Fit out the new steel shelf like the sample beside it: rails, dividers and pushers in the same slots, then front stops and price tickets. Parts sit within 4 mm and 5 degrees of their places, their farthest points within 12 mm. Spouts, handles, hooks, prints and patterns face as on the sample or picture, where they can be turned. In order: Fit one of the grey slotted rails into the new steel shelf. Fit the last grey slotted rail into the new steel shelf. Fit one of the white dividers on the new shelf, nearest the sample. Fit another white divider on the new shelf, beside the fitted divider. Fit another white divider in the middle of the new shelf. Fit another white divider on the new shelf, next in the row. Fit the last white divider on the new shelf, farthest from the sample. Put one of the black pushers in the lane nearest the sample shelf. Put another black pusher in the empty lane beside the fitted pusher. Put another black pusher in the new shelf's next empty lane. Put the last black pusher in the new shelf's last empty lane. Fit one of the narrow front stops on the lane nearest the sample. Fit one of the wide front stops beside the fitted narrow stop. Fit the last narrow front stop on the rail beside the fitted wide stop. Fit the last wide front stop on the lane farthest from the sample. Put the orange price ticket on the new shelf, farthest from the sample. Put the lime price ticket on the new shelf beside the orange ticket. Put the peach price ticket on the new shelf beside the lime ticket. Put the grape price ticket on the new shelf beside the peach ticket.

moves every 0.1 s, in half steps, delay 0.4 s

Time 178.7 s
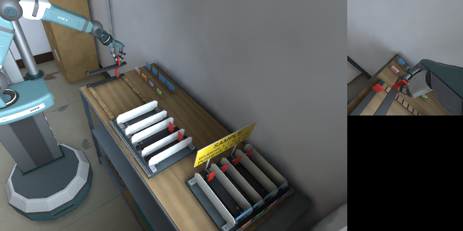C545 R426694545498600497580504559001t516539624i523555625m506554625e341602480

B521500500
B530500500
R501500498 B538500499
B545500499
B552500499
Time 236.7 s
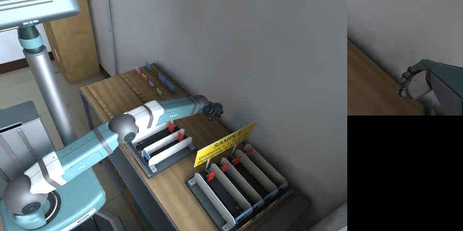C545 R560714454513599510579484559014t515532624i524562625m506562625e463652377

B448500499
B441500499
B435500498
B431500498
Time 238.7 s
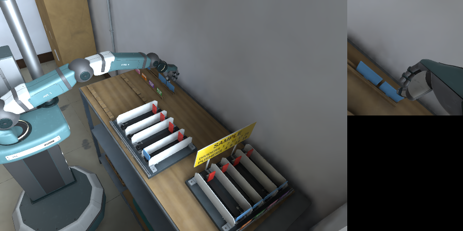C545 R505714530513599509580484558014t515532624i524562625m506562625e407652454

hold
hold
R496522502497498500500
R495542503496496502500
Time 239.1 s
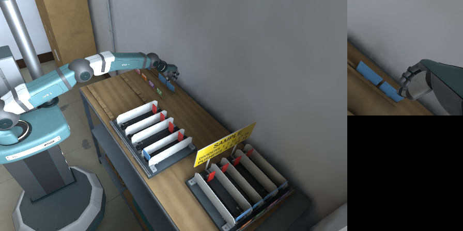C545 R505714530513599510580484558014t515532624i524562625m506562625e407652454

R496552505
R500546500
R500528497
hold
hold
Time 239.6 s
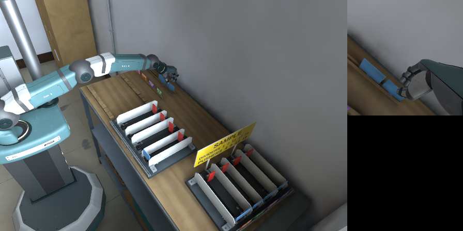C545 R505718530512599508579485559014t515532624i524562625m506562625e407655455

hold
hold
Rt500505500i500497501m500495500
hold
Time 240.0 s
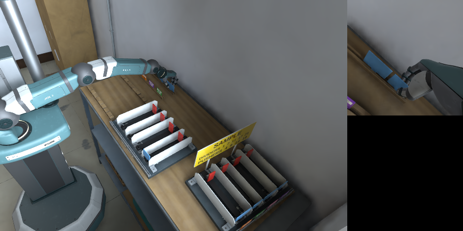C545 R505725530512599508579486559014t515532624i524562625m506562625e408658455

Rt500505500i500495500m500495500
Rt500505500i500494500m500495500
Rt500505500i500494500m500495500
Rt500505500i500494500m500495500
R500500500t500504499i499498499m500499499
Rt501511495i498496497m500496497
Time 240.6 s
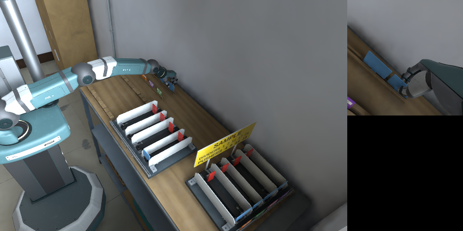C545 R505725530512599508579486559006t515537625i524559626m506557625e408658455

Rt502517492i498493496m499494495
Rt502517493m499492496
hold
Rt502515494i498492497
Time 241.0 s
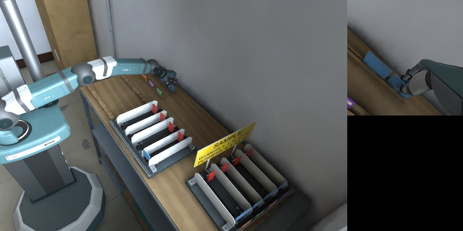C545 R505724530512599508579486559000t515539625i524554626m506554626e408658455

hold
hold
R498466499
R494432495
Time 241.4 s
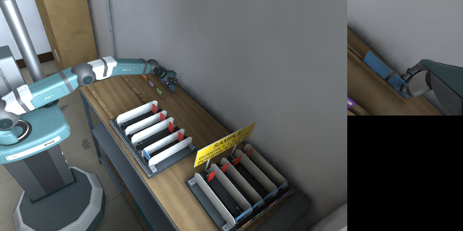C545 R505725530512599508579486559000t515541624i524554625m506554625e408658455

R471418479500500500500
R446428459
R423446443
R414466435499500502500
